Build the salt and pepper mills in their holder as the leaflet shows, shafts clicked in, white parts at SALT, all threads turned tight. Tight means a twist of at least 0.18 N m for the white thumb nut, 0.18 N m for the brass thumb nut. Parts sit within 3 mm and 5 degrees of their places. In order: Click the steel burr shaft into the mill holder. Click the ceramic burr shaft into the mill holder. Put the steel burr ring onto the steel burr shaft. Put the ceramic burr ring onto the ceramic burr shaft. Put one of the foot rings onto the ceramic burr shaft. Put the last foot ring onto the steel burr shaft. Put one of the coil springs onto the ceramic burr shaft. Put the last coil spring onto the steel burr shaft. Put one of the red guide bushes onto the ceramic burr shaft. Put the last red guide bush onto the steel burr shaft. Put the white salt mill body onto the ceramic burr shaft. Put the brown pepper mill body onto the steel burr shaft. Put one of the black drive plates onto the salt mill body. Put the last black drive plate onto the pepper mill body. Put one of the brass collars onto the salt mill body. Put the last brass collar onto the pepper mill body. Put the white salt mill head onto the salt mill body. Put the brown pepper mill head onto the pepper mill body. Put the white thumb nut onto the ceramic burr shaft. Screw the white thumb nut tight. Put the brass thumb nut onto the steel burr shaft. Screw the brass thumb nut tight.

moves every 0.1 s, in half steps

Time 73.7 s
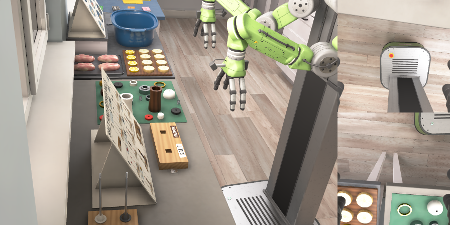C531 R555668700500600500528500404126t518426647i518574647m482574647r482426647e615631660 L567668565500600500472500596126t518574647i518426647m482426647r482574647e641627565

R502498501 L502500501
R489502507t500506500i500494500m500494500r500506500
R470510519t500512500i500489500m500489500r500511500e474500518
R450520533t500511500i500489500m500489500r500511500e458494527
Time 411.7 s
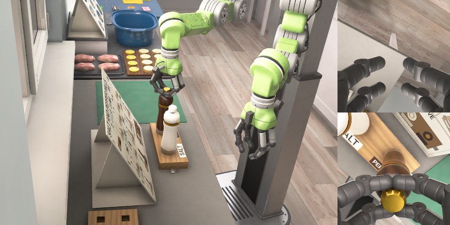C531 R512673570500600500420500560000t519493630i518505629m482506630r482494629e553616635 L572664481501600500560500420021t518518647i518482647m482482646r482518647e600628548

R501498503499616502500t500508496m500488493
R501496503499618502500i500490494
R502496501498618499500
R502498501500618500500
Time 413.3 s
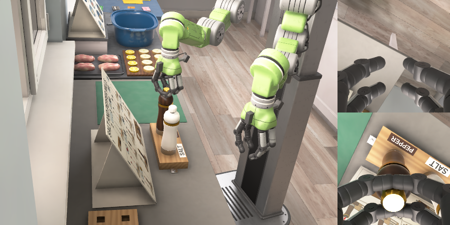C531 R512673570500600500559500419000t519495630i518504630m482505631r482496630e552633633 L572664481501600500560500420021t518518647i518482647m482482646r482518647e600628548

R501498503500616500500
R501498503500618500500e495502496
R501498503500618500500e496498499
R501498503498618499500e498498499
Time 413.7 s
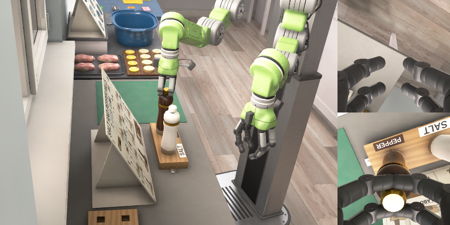C531 R512673570500600501478501402000t519495630i518504630m482505631r482496630e552633632 L572664481501600500560500420021t518518647i518482647m482482646r482518647e600627548

R501498503498618499500e498502499
R501498503500618500500e496502499
R501498503500616500500
R501498503500616500500
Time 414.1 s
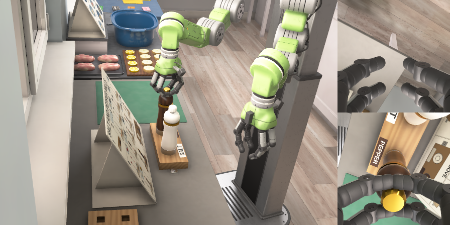C531 R512673570500600500412500453000t519495630i518504630m482505631r482496630e551634632 L572664481500600500560500420021t518518647i518482647m482482646r482518647e600627548

R501498503500610500500
R501498503500570500500
R501498503499526502500
hold
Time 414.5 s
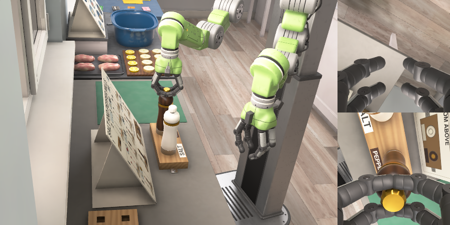C531 R512673570500600500400500503000t519495630i518504630m482505631r482496630e551637632 L572664481501600500560500420021t518518647i518482647m482482646r482518647e600627548

R501498503500500500500t500505497i500492495m500491495r500509495
hold
hold
hold
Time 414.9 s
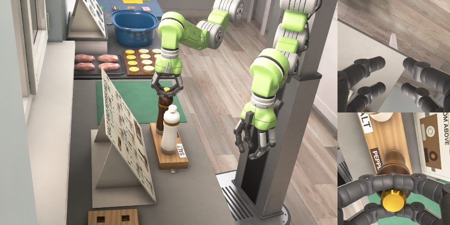C531 R512673570500600500400500503000t519495630i518504630m482505631r482496631e551637632 L572664481501600500560500420021t518518647i518482647m482482646r482518647e600627548

R501498503500492500500t500502498i500496497m500495496r500504496e502492501 Le499502497
R501498503500452500500t500496499i500504499m500503498r500496498
R501500503500410500500t500491501i500509501m500509500r500491500
R501498503498388499500i500510501r500491501
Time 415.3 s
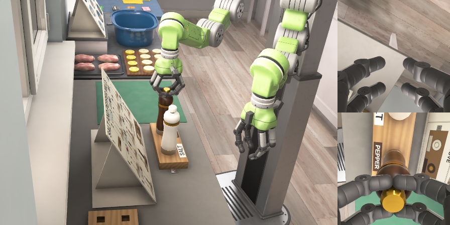C531 R512673570500600500408500461003t519490630i518509630m482509630r482491630e551635632 L572664481501600500560500420021t518518647i518482647m482482646r482518647e600628548

R501496503498382499500t500493501i500510501m500509501r500492501
R501498503500384500500i500505500
R501500503500384500500t500499500i500501500m500501500r500499500
R501500503500384500500
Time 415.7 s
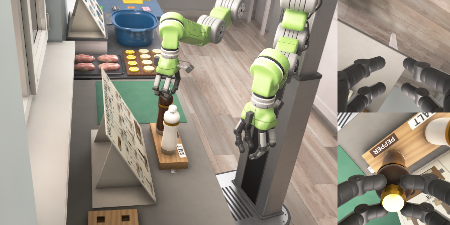C531 R512673570501600500469500405014t519485631i518515630m482515630r482485630e552632633 L572664481500600500560500420021t518518647i518482647m482482646r482518647e600628548

R501498503500382500500
R501498503500382500500
R501498503500384500500
R501498503500384500500
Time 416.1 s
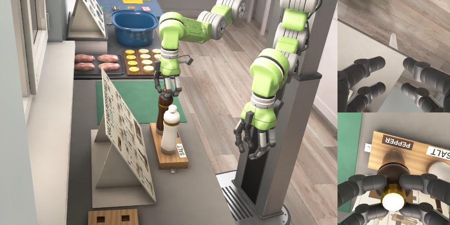C531 R512673570500600500552500414013t519485631i518514630m482514630r482486630e552628634 L572664481501600500560500420021t518518647i518482647m482482646r482518647e600628548

R503498503500384500500
R503498503500382500500
R501498503500384500500
R501500503500384500500
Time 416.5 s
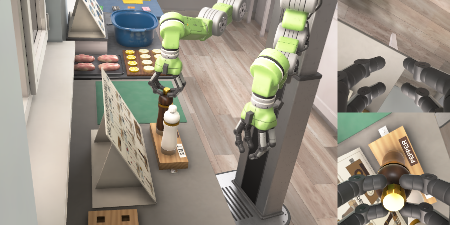C531 R512673570500600501598500483013t519485631i518514630m482514630r482486630e553624634 L572664481501600500560500420021t518518647i518482647m482482646r482518647e600628548

R501500503500384500500
R501498503500382500500
R501498503498382499500
R501498503498382499500
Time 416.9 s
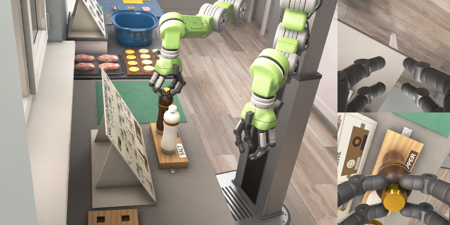C531 R512673570500600500577500564013t519485631i518514630m482514630r482486630e553621635 L572664481501600500560500420021t518518647i518482647m482482646r482518647e600628548

R501498504500384500500
R501498504500384500500
R501498503500382500500
R501498503500384500500
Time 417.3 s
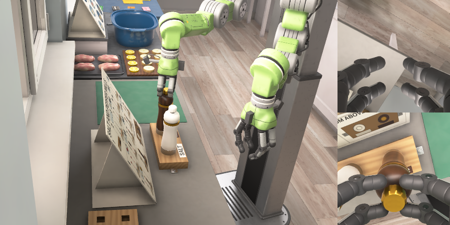C531 R512673570500600501503499600013t519485631i518514630m482514630r482486630e553617635 L572664481501600500560500420021t518518647i518482647m482482646r482518647e600628548

R501498503498384499500e500500500
R501498503498382499500
R501500503500382500500e500500500
R501498503499384502500
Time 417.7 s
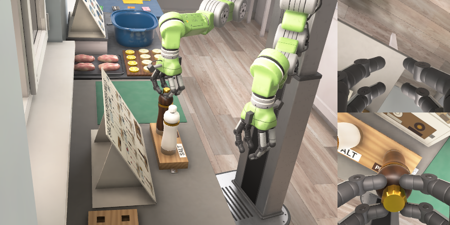C531 R512673570500600500426500568013t519485631i518514630m482514630r482486630e553616635 L572664481501600500560500420021t518518647i518482647m482482646r482518647e600628548

R501500503500392500500e500502500
R501498503500430500500
hold
hold
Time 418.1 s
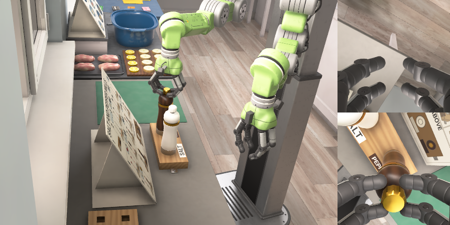C531 R512673570500600500405500532013t519485631i518514630m482514630r482486630e554616636 L572664481501600500561500420021t518518647i518482647m482482646r482518647e600628547

hold
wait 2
R502500505
hold
R501500503
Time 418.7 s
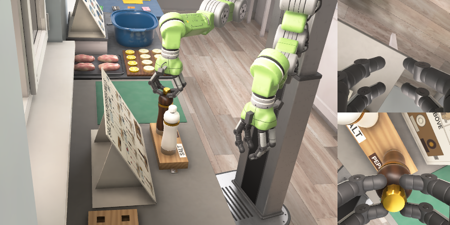C531 R512673570500600500405500533013t519485631i518514630m482514630r482486630e554616636 L572664481501600500560500420021t518518647i518482647m482482646r482518647e600628547

hold
hold
Rt500504500i500497500m500497500r500503500
Rt500506500i500495500m500495500r500505500
hold
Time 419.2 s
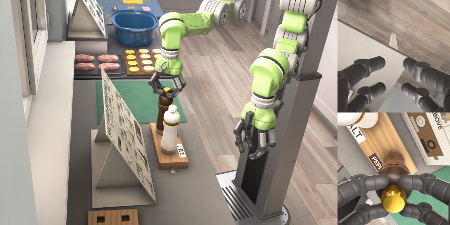C531 R512673570500600500405500533008t519488631i518512631m482512631r482488631e554616636 L572664481501600500560500420021t518518647i518482647m482482646r482518647e600628547

Rt500504500i500495500m500495500r500505500
Rt500504500i500495500m500495500r500505500
R501498503500508500500i500495500m500495500r500505500
R501498503500548500500t499500499i500499499m500499499r500501499
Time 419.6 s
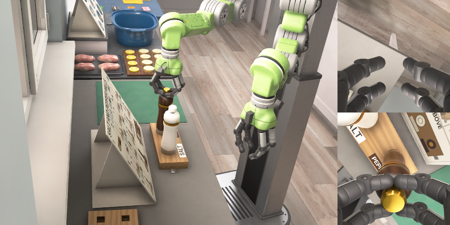C531 R512673570500600500406500535000t519493631i518508631m482508631r482492631e554616636 L572664481501600500560500420021t518518647i518482647m482482646r482518647e600628547

R501500503500590500500t499503497i500494496m500494496r500506496
R501500503498612499500t500507495i500489493m500489493r500511493
R501498503500616500500t500509495i500487492m500486492r500513492
R501498503500618500500
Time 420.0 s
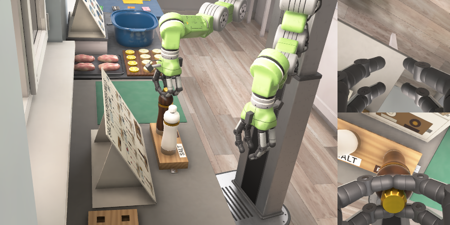C531 R512673570500600500454500589000t519494630i518506630m482506630r482494630e553620635 L572664481501600500560500420021t518518647i518482647m482482646r482518647e600628547

R501498503499618502500m500488493
R501498503499618502500
R501498503500616500500
R501498503500618500500
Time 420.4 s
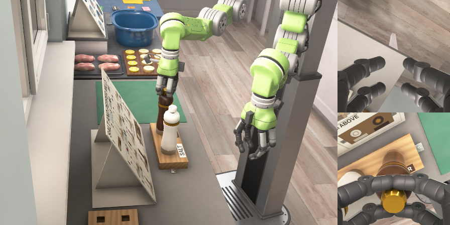C531 R512673570500600500536500593000t518494630i518505630m482506630r482494630e553625635 L572664481500600500560500420021t518518647i518482647m482482646r482518647e600628547

R501498503500618500500
R501498503500618500500
R501498503500618500500
R501498503500618500500
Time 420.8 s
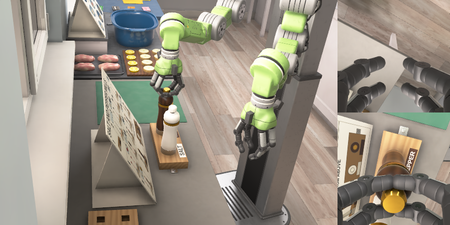C531 R512674570500600500594500533000t518494630i518505630m482506630r482494630e553629634 L572664481501600500560500420021t518518647i518482647m482482646r482518647e600628547

R501498503500616500500
R501498503500616500500
R501498503500616500500
R501498503500618500500e499504497
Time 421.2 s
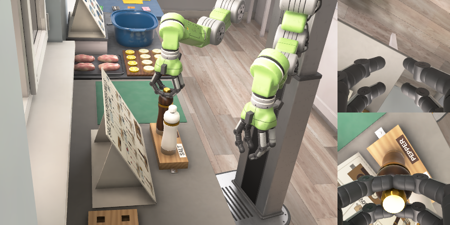C531 R512674570500600500587500451000t518494630i518505630m482506630r482494630e552633633 L572664481501600500560500420021t518518647i518482647m482482646r482518647e600628547

R501498503500618500500
R501498503500618500500e496502499
R501498503500618500500e496500499
R501496503500616500500e498498499
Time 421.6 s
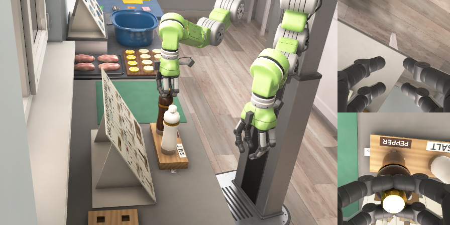C531 R512674570500600501529500404000t518494630i518505630m482506630r482494630e552634633 L572664481501600500560500420021t518518647i518482647m482482646r482518647e600628548

R501498503500616500500e498500499
R501498503499618502500e500500500
R501496503499618502500e500498500
R501498503498618499500
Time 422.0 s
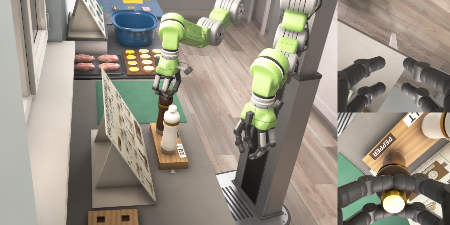C531 R512674570500600500438500421000t518494630i518505630m482506630r482494630e552634633 L572664481501600500560500420021t518518647i518482647m482482646r482518647e600628548

R501498503498618499500
R501498503500618500500
R501498503500608500500
R501496503500570500500
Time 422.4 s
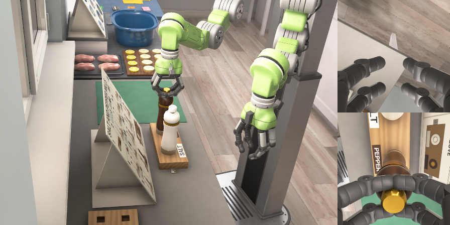C531 R512674570500600500400500493000t518494630i518505630m482506630r482494630e551637632 L572664481501600500560500420021t518518647i518482647m482482646r482518647e600628548

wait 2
Rt500505497i500492496m500492495r500509495
hold
R501498503
Rt500504497i500493496m500493496r500507496
Rt500499499i500499498m500499498r500501498
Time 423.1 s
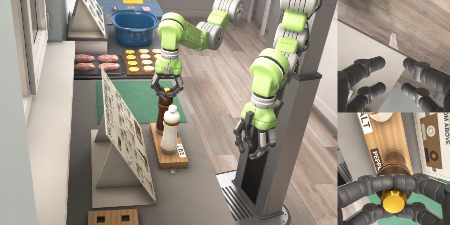C531 R512674570500600500400500504000t518494630i518506630m482506630r482494630e551638632 L572664481501600500560500420021t518518647i518482647m482482646r482518647e600628548

R501498503500474500500t500494500i500506500m500506500r500494500
R501498503500430500500t500492501i500508501m500508501r500492501
R501498503499398502500t500493501i500508501m500508501r500493501
R501498503500386500500m500507501r500495501
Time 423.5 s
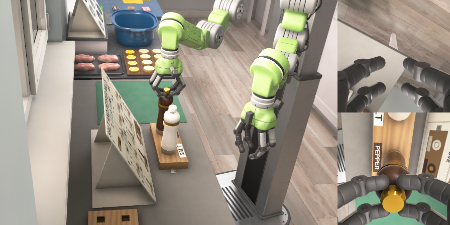C531 R512673570500600500407500462010t518487631i518512631m482512631r482487631e551636632 L572664481501600500560500420021t518518647i518482647m482482646r482518647e600628548

R501498503500384500500t500499500i500502500m500502500r500498500
R501498503500382500500
R502500505500382500500r500501500
R501500504500384500500
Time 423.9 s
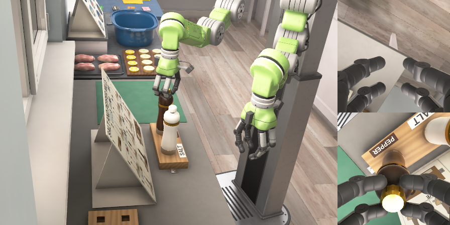C531 R512673570500600500468500405013t518486631i518514631m482515631r482485631e552633633 L572664481501600500560500420021t518518647i518482647m482482646r482518647e600628548

R501500503500384500500
R501498503500384500500
R501498503500384500500
R501498503500384500500
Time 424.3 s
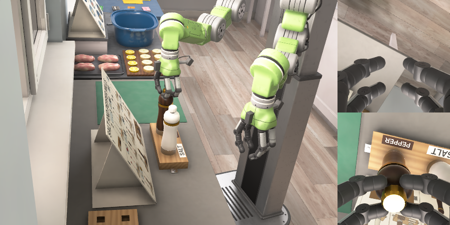C531 R512674570500600500550500414013t518486631i518514631m482514631r482486631e552630634 L572664481501600500560500420021t518518647i518482647m482482646r482518647e600628548

R501498503500382500500
R501498503500382500500
R501498503500384500500
R501498503500384500500
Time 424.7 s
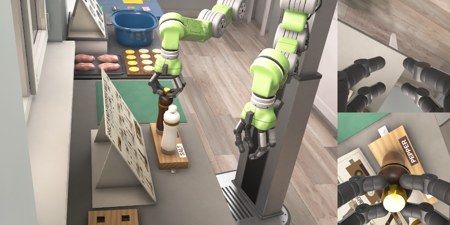C531 R512673570500600500598500482013t518486631i518514631m482514631r482486631e553626634 L572664481501600500560500420021t518518647i518482647m482482646r482518647e600628548

R501498503500384500500
R501498503500384500500
R501498503500384500500
R501498503500384500500
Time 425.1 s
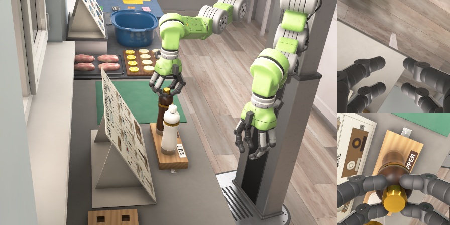C531 R512673570500600501579500562013t518486631i518514631m482514631r482486631e553622635 L572664481501600500560500420021t518518647i518482647m482482646r482518647e600628548

R501498503498384499500
R503498503498382499500
R501500504500382500500
R501500503499384502500
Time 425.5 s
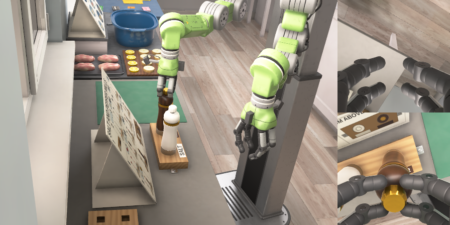C531 R512674570500600500505500600013t518486631i518514631m482514631r482486631e553618635 L572664481501600500560500420021t518518647i518482647m482482646r482518647e600628548

R501498503498384499500
R503498503500384500500e500494500
R501498503500382500500
R501498503500384500500e498500499
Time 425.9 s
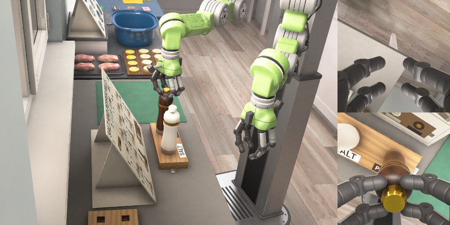C531 R512674570500600500428500569013t518486631i518514631m482514631r482486631e554616636 L572664481501600500560500420021t518518647i518482647m482482646r482518647e600628547

R499498502498408499500
R501500504500454500500
hold
hold
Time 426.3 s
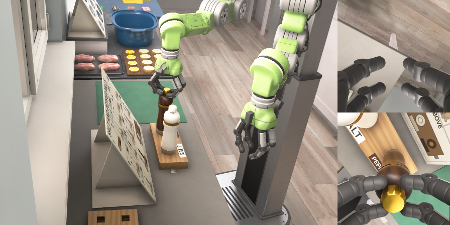C531 R512674570500600500406500534013t518486631i518514631m482514631r482486631e554616636 L572664481501600500560500420021t518518647i518482647m482482646r482518647e600628547

hold
Rt500505500i500495500m500495500r500505500
hold
Rt500505500i500495500m500495500r500506500
R501498503t500504500i500495500m500495500r500506500
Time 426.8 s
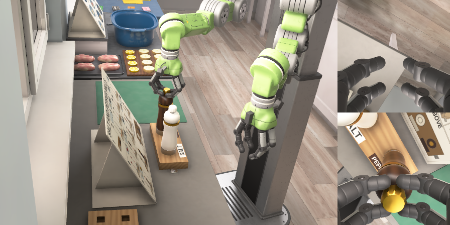C531 R512674570500600500406500534005t518490631i518511631m482511631r482490631e554616636 L572664481501600500560500420021t518518647i518482647m482482646r482518647e600628547

Rt500499500i500495500m500495500r500505500
R501498503500510500500t500499499i500497499m500499499r500502499
R501498503500548500500t500503497i500495496m500494496r500506496
R501500503498590499500t500507496i500491494m500491494r500510493
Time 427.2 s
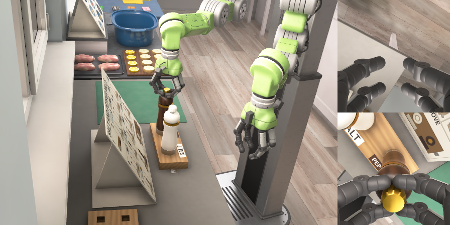C531 R512673570500600500412500547000t518490630i518507630m482508630r482494631e554616636 L572664481501600500560500420021t518518647i518482647m482482646r482518647e600628547

R501498503497612501500t500507496m500490494
R501496503500618500500t500506497i500491495m500491495r500510494
R501496503500618500500t500507496i500491494m500490494r500510493
R501496503500618500500i500490494m500489494r500511493
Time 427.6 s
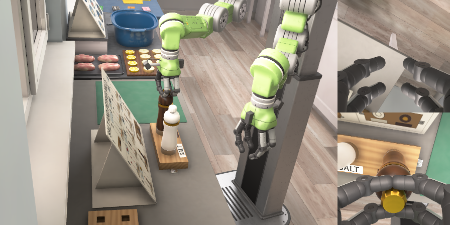C531 R512674570500600500476500597000t518493629i518505629m482506629r482496630e553621635 L572664481501600500560500420021t518518647i518482647m482482646r482518647e600628547

R501498503500618500500
R501498503500618500500
R501496503500618500500t500507496
R501496503500618500500m500489493
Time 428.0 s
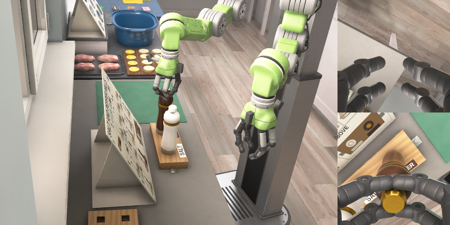C531 R512674570500600500558500581000t518494629i518505629m482505630r482496630e553626635 L572664481501600500560500420021t518518647i518482647m482482646r482518647e600628548

R501498503500618500500
R501498503500618500500i500489493r500512492
R501498503502618501500
R501498503500618500500
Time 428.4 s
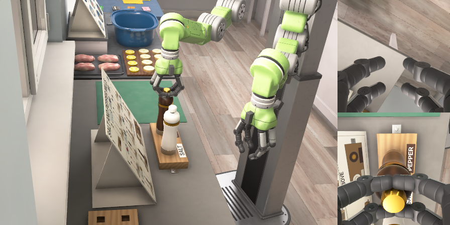C531 R512674570500600500598500520000t518494629i518505630m482506630r482496630e552630634 L572664481501600500560500420021t518518647i518482647m482482646r482518647e600628548

R501498503500618500500
R501498503500618500500
R501498503500618500500e498508495
R501498503500618500500m500488493
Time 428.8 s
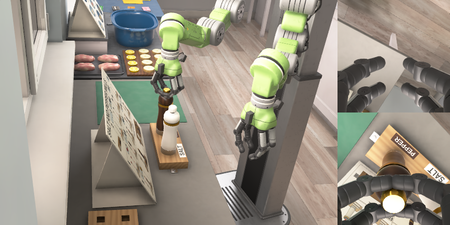C531 R512674570500600500572500430000t518494630i518504629m482506630r482496630e552634633 L572664481501600500560500420021t518518647i518482647m482482646r482518647e600628548

R501498503500618500500e497500497
R501498503500618500500e498496499
R501498503500620500500
R501498504500620500500e496504499
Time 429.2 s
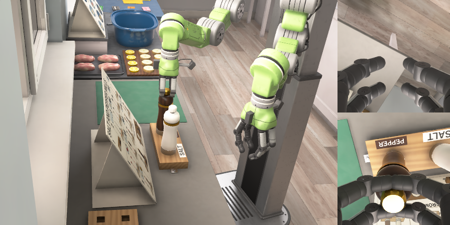C531 R512674570500600501494501400000t518494629i518503629m482506630r482497630e552634632 L572664481500600500560500420021t518518647i518482647m482482646r482518647e600628548

R501498503500620500500t500507496e498500499
R501498503500618500500
R501498503499618502500e497510497
R501498503499612502500
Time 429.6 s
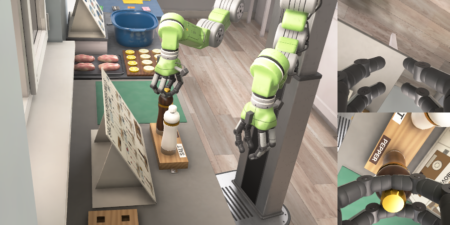C531 R512674570500600500420500440000t518494629i518503629m482506630r482497630e551635632 L572664481500600500560500420021t518518647i518482647m482482646r482518647e600628548

R501498503498572499500
R503498503498528499500
hold
hold
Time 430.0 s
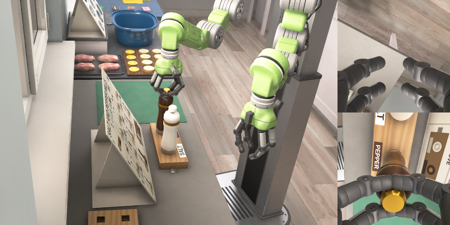C531 R512674570500600500405500468000t518494629i518503629m482507630r482497630e551637632 L572664481501600500560500420021t518518647i518482647m482482646r482518647e600628548

Rr500511492
Rt500501498i500498496m500494495r500504495
Rt500490502i500511500m500507499r500490499
R501498503500492500500t500483502i500520501m500517500r500480500
R501496503500460500500t500482503i500522502m500517501r500479501
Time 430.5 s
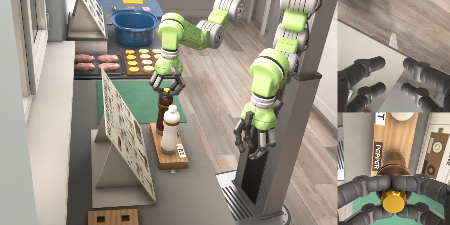C531 R512674570500600500406500467001t518490630i518506628m482509629r482493629e551637632 L572664481501600500560500420021t518518647i518482647m482482646r482518647e600628548

R501496504500424500500t500488502i500518502m500514502r500482501
R495496507500402500500t500495501i500507501m500506501r500493501
R492496505500396500500t500499500r500499500
R488496504500396500500t500501499i500499500
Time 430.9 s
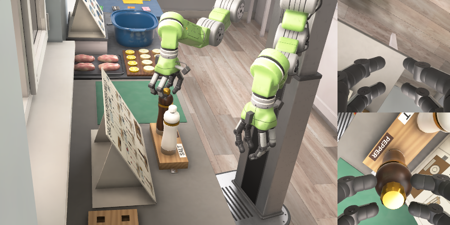C531 R511673571500600500446500416036t518474632i518526631m482525631r482474631e551634633 L572664481500600500560500420021t518518647i518482647m482482646r482518647e600628548

R484496503500400500500
R485496501500420500500t500501499
R488496498500442500500
R494498498500468500500
